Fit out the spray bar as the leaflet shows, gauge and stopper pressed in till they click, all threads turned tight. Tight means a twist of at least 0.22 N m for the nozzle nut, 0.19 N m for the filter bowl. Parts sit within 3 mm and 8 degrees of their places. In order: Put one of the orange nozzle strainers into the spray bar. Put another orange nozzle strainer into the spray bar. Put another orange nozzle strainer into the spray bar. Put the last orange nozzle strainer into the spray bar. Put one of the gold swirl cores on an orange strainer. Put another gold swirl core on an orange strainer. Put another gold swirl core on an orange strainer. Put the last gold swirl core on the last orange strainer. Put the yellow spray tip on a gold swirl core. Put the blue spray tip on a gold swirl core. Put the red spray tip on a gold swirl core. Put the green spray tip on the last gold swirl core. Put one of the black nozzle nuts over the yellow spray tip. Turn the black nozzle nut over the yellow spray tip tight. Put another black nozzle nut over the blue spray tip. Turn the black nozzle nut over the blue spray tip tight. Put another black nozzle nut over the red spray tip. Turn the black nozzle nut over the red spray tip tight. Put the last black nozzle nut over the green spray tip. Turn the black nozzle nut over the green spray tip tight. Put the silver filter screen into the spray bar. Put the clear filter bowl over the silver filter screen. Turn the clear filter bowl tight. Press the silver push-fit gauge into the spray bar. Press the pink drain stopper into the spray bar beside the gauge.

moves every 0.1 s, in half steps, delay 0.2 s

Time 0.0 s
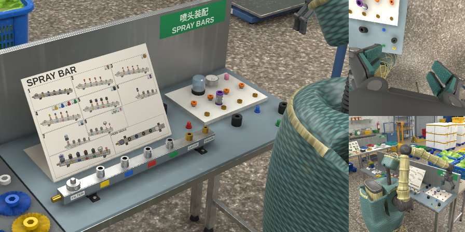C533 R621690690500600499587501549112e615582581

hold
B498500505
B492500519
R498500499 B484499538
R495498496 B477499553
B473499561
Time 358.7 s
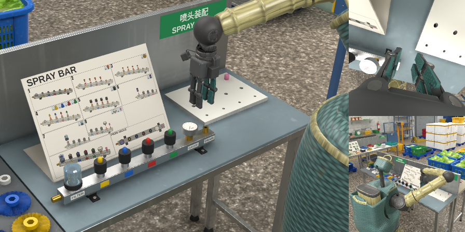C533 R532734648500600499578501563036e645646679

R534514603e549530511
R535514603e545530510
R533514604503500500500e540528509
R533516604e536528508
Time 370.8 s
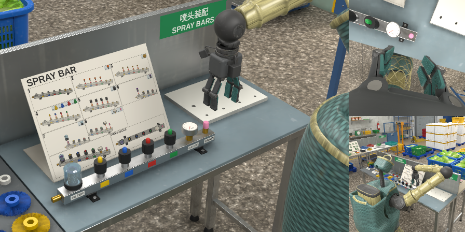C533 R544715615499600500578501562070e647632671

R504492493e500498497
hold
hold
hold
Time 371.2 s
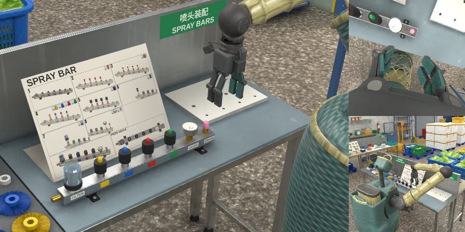C533 R546711613500600500578500562070e649630669

hold
hold
hold
hold
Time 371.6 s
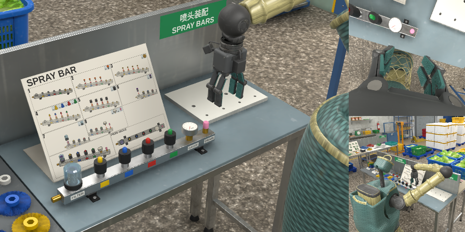C533 R546711613500600500578500562070e649630669

hold
hold
hold
hold
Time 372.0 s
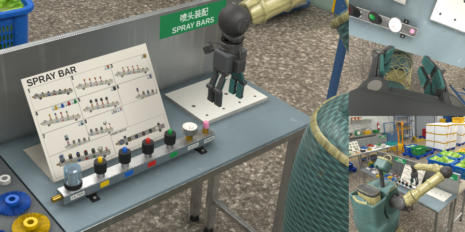C533 R546711613500600500578500562070e649630669

done
